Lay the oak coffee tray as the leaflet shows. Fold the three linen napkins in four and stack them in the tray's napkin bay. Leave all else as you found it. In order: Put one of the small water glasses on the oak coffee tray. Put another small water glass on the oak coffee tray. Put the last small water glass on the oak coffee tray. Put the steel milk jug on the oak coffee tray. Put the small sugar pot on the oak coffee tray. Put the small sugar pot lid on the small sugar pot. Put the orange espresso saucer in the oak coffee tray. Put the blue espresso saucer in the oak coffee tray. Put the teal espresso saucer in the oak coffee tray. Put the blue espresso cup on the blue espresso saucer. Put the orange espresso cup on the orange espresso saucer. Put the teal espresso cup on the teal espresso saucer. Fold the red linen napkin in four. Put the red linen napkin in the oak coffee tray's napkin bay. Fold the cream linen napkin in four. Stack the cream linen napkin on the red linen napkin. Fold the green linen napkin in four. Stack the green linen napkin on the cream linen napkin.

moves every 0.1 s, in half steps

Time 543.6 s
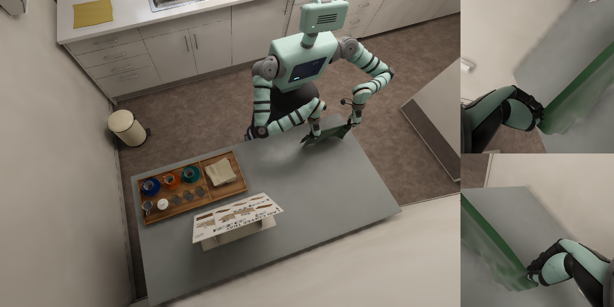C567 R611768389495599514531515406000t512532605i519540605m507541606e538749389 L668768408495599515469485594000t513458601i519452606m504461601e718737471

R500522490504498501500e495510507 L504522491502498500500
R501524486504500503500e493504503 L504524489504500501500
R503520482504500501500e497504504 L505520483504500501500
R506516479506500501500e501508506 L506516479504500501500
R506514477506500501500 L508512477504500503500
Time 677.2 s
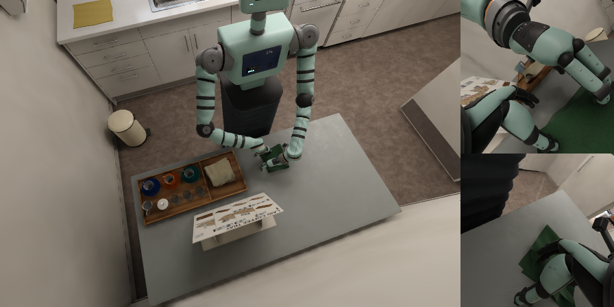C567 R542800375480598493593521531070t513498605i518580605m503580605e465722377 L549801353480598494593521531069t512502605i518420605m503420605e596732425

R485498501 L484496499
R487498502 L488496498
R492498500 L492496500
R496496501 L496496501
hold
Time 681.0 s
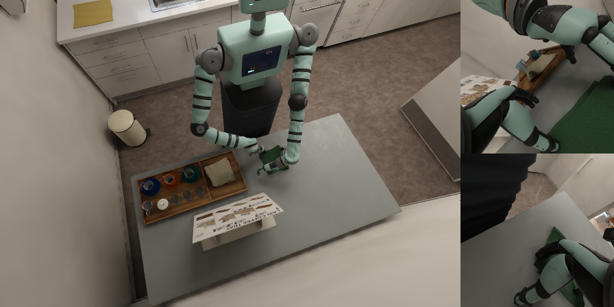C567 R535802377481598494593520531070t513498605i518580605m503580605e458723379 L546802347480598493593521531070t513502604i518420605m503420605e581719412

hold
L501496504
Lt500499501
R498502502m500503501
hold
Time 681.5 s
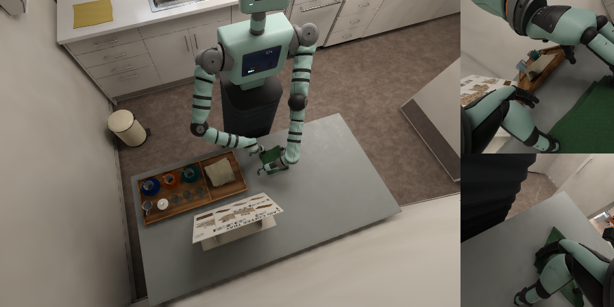C567 R535802377481598494593520531070t513498605i518580605m504580605e458723379 L546802347480598493593521531070t513502604i518420605m503420605e581719412

hold
R500494502t500502500i500497500m500498500 L502490498500500498500t500497500i500503500m500503500e527524517
R502488502t500507500i500492500m500492500 L504482501t500491500i500509500m500508500e553544534
R509480504500498498500t500511500i500488500m500489500 L504476509501500496500t500488500i500512500m500512500e554538535
R513474505501498496500t500511500i500488500m500488500 L510472514501500496500t500488500i500512500m500512500e550524528
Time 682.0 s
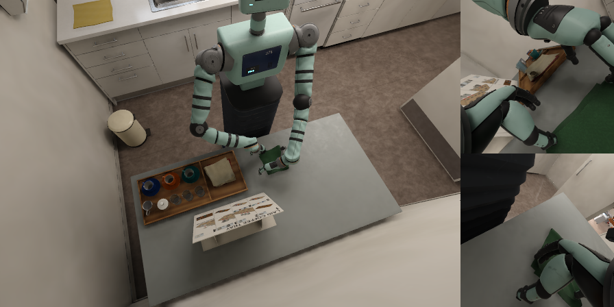C567 R536799377482598494593519532054t513505605i518571605m504573606e457722378 L547798348484598494593517531052t513493605i518429605m503429605e590726417

R523476506501500494500t500509500i500495500m500495500 L519476518501502496500t500496500i500502500m500501500e547516521
R533482506501500494500t500503500i500496500m500495500 L527482519501502494500t500488499i499508499m500504499
R538486505501500494500t500503500 L531486518503500494500t499498500i500502500m500502500
R540488504503500493500i500497500 L535488521503500494500t500493499i500506499m500505499
R542490504503500493500t500511499i500492499m500496499 L537488521501500494500t500502500i500499500m500502500
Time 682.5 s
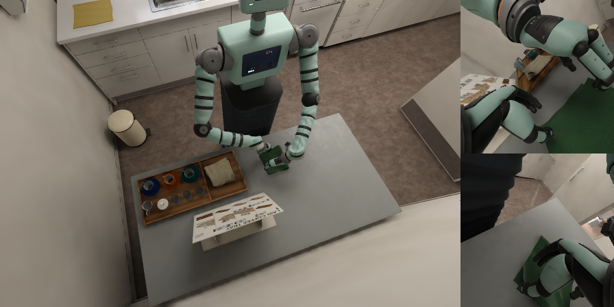C567 R546796378488599496594512532041t513512605i518565605m504566606e462722377 L555795352489599496594511531036t513484604i518436605m503434605e602729423

R542490506501500492500t500501500i500499500m500499500 L535490519501500494500t500502500
R541490508501500492500i500502500 L535490519503500494500
R541490508501500492500 L535492519503500494500
R539494507501500494500m500501500 L535496517
R539496509501500494500 L538498515503500496500
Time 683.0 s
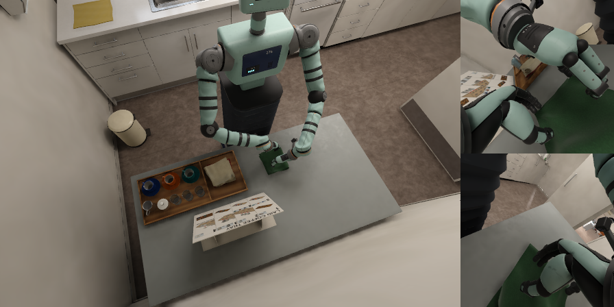C567 R557794379494600498594506532040t513513605i518566605m504565605e470724378 L565793357494600498595506532039t513486604i518435605m503435605e612730428

R541500512501500494500 L538498515503500494500
R539502511501500494500 L536500515501500494500
R533500510501500494500 L530500512501500496500
R526500511 L524500511
R519500508501500496500 L519500508500500498500
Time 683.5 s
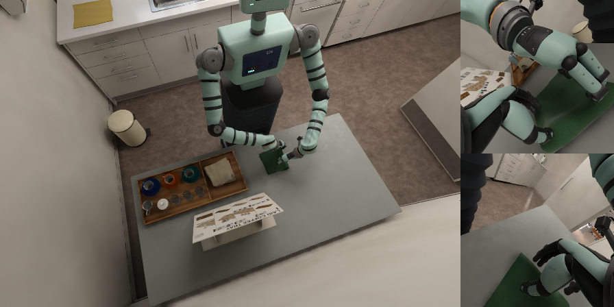C567 R567795382499600500595501532040t513513605i518566605m504566605e478726380 L574794360498600499595502532039t513486604i518435605m503435605e618729431

R513498505 L513498507501502496500
hold
L502498502500500500500
R498498502 L500498502
hold
hold
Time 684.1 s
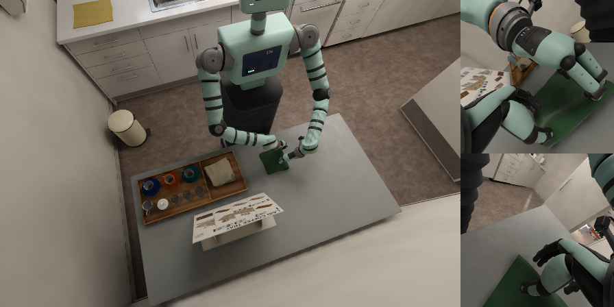C567 R568795382500600500595500532040t513513605i518566605m504566605e479726381 L576794360499600499595501531039t513486604i518435605m503435605e619729432

hold
L498496502
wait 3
R502498500t500505500i500495500m500495500 L502500500t500496500i500505500m500504500
R507500497t500508499i500496500m500497500 L506502499
R511502496500502498500t500503500i500498500 L511504498t500499500i500500501m500499500
R515504495t500504500i500498500m500498500 L513506496502498498500t500493499i500503500m500502500
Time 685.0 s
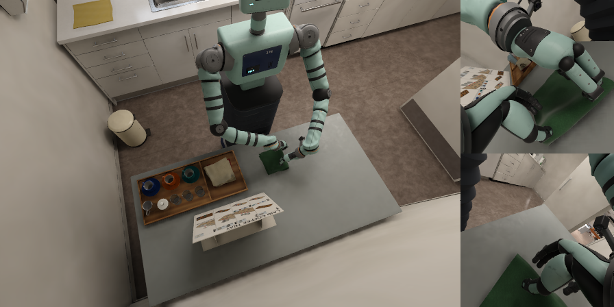C567 R570796381500600500595500532032t513518604i518562605m504563605e481727381 L577795360499600499595501531033t513484604i517438605m503437605e618729432

R518506493500500498500t501511498i500492499m500495499 L515508495t500499500i500501500
R518506493500500498500t500503500i500497500m500498500 L515512495t500494499i500505499
R515510497t500498500i500501500 L511514496t501487497i500510498m500505499
R509514498t499494501i500503501 L508516500t500499500i500501500m501500500
R502516498i500502500 L504516501t500504501i500497501m500500501
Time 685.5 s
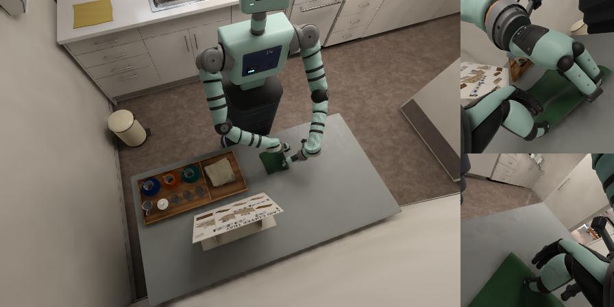C567 R574799379501600501595499532028t513520604i518560605m504560605e487728383 L581800358499600500595501532018t513474603i517445604m503441604e615729429

R500514502 L500514502
R500510502 L498508502
R498506500 L498504502
R498502502 L498502502
hold
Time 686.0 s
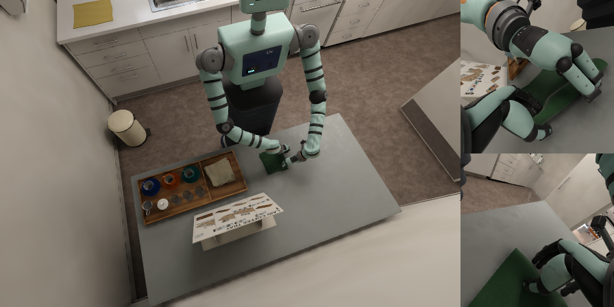C567 R574803379501600501595499531029t513518605i518560605m504560605e488729385 L581803358499600500595501532029t513481604i518440606m503439606e613729429

hold
hold
R500500502 L500500502
R500502502 L500504502
R500502502 L500508502
R498502502 L500508502
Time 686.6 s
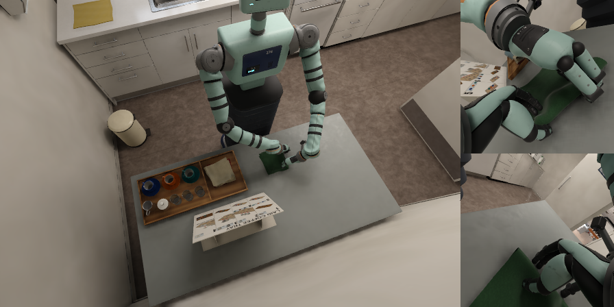C567 R575804379501600501595499532030t513518605i518560605m504560605e489729386 L581804358499600500595501532029t513481604i518440605m503440605e612730428

Lm500499500
R498500500
R500502500
R500502500t501499500 L499502504i500499500
Li500498500m500498501
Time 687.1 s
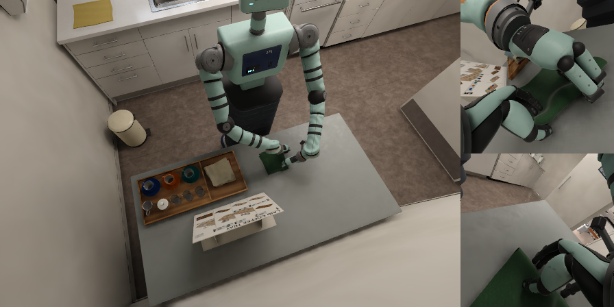C567 R575804379501600501595499531030t513518605i518560605m504560605e489729386 L581804358499600500595501532029t513482604i517440605m503440605e612730428

L500504502
Li501498500
R498500502
R498500502500500498500
Lm500498501
Li500498501m500497501
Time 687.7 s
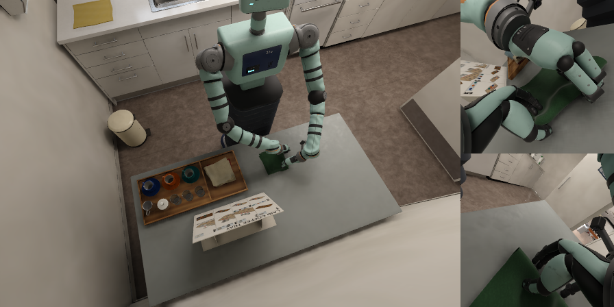C567 R575804379502600501595498532030t513518604i518560605m504560605e489729386 L581804358499600500595501532029t513482604i518440605m504440605e612730428

hold
Rt500505500i500496500m500495500 Lt500495500i500503501m500503501
Li500504500
Rt500505500i500496500m500495500 Lt500495500i500505500m500504501
Rt500505500i500496500m500495500 L501504504t500495500i500506500m500505500
Rt500505500i500496500m500495500 Li500506500m500505500
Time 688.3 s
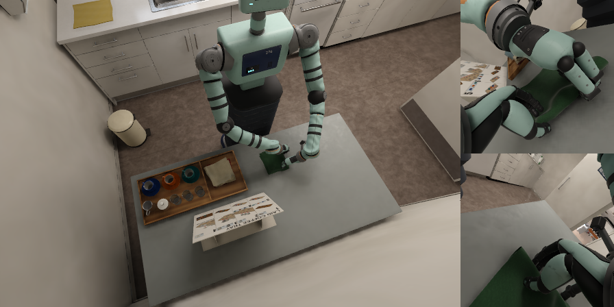C567 R574804379502600501595498531020t512522605i518556605m504554606e489729386 L581804358499600500595501532020t513477605i518444606m504444605e612730428

Ri500496500m500495500 Lt500495500i500506500m500505500
R500502502t500505500i500495500m500494500 Lt500495500i500507500m500505500
Rt500506500i500495500m500494500 Lt500495500i500507500m500504500
Rt500507500i500494500m500493500 L502504502t500494499i500507499m500505500
R498502500t501507500i500493500m500493499 Lt500493499i500502499m500505500
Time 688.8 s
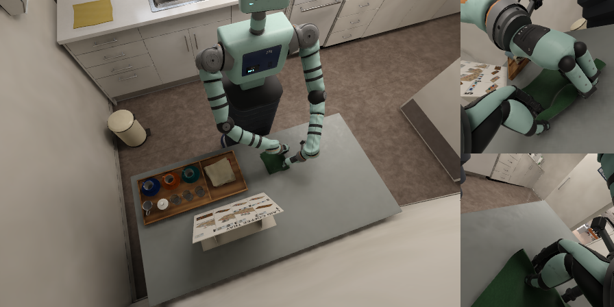C567 R575804379502600501595498531012t512526605i518552606m504549607e489729386 L581804358499600500595501532011t513474605i518451606m504450605e612729428

Rt501508499i500492499m500492498 L501504504t500497499m500505500
Rt501504499i500492499m500492498 Lt500493498i499505498m500501499
Ri500492499m500492499 Lt501483494i499512496m500505497
Rm500497499 Lt503474489i499518493m500507496
Ri499492498 Lt503472487i499517492m500509496
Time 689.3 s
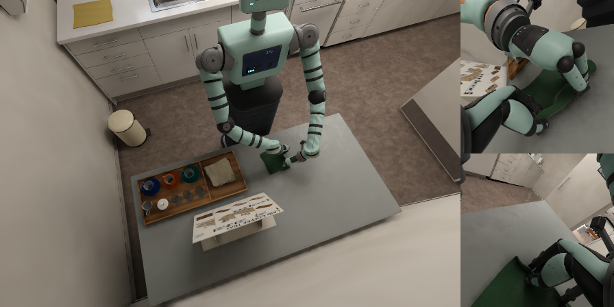C567 R575804379502600501595498531005t512527605i519544606m503544607e489729386 L581804358499600500595501532004t512471604i517456604m504451604e612730428

Rt501510498i499494498m500494497 Li499515493
Rt502520493i498488495m501490495
Rt503529488i498483492m501487494
Rt504530486i498482491m501487494
hold
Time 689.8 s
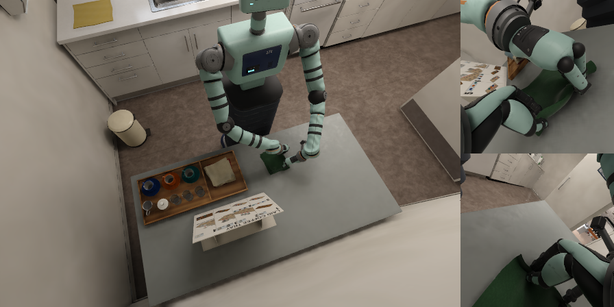C567 R575804379502600501595498532000t513530605i517542605m505542607e489729386 L581804358499600500595501532003t512470604i517457604m503452604e612730428

hold
Rm499488493
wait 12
R496496501 L500498502
R496488501500500502500 L499490504
R498478502 L497480504
R500470502 L500472502500500498500i499515493
